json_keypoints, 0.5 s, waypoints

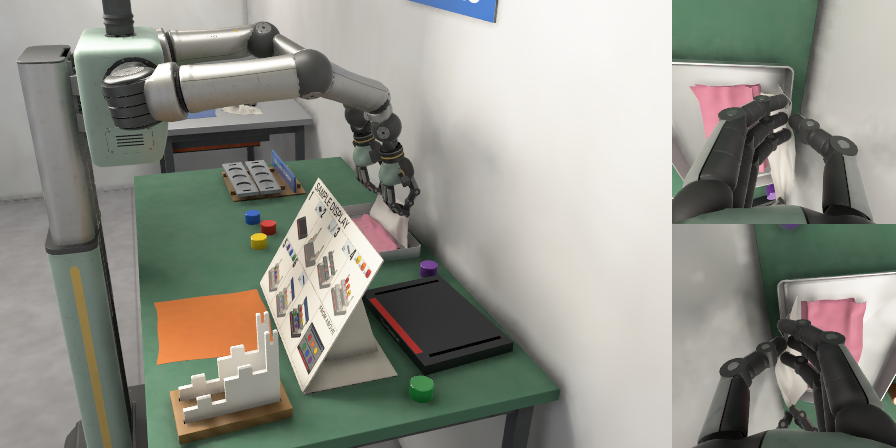R 715 -130 943, 26 -1 -97, -97 0 -26, 0, tips 0 -6 143, 23 2 145, 0 11 148, -23 1 146. L 711 67 926, 27 0 -96, 96 0 27, 0, tips 0 14 143, 23 -5 145, 0 -3 147, -23 4 145. Base. Camera 96 -1542 1617, 26 86 -43, 96 -29 1
{"right": {"points": [684.2, -129.7, 1058.8, 724.7, -130.4, 945.4, 705.4, -130.3, 940.3], "thumb": [0.0, -6.1, 143.5], "index": [23.0, 2.3, 145.5], "middle": [0.0, 10.7, 147.6], "ring": [-23.0, 1.0, 145.6]}, "left": {"points": [679.4, 67.3, 1041.3, 720.9, 67.3, 928.3, 701.6, 67.3, 923.0], "thumb": [0.0, 14.4, 143.2], "index": [23.0, -5.2, 145.1], "middle": [0.0, -2.6, 147.0], "ring": [-23.0, 3.7, 145.0]}, "base": [0.0, 0.0, 0.000]}

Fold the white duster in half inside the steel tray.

{"right": {"points": [670.0, -129.9, 1043.9, 709.8, -130.3, 930.3, 690.5, -130.2, 925.3], "thumb": [0.0, -3.6, 142.4], "index": [23.0, 2.6, 145.5], "middle": [0.0, 4.4, 145.3], "ring": [-23.0, 0.8, 145.5]}, "left": {"points": [669.2, 67.5, 1028.5, 709.9, 67.6, 915.1, 690.6, 67.6, 910.0], "thumb": [0.0, 12.6, 142.7], "index": [23.0, -5.8, 145.1], "middle": [0.0, 1.7, 145.3], "ring": [-23.0, 3.8, 145.0]}, "base": [0.6, 0.2, 0.000]}
